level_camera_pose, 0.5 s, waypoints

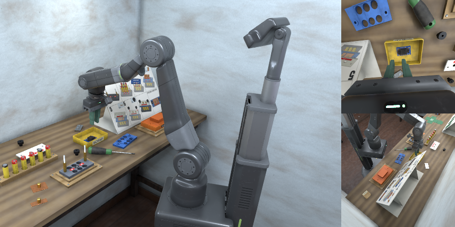R -300 674 1335, -8 100 6, -56 0 -83, 20. Base. Camera 1587, 3 41 91, 100 -8 0
R425668584492600506444500417020 B500500500

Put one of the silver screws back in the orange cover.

R399670602500600500444500417020
